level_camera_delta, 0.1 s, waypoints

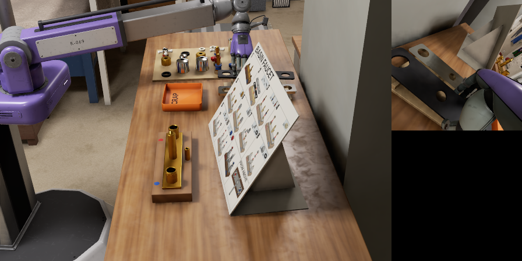R 146 770 1599, 0 100 0, 0 0 -100, 50, tips 16 15 122, 21 80 123, 3 80 123, -13 79 119, -28 76 107. Camera 824, -2 53 85, 100 4 0

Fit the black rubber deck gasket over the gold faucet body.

R500491500501500500485t500534489i500478497m500487497r500495499l500501500
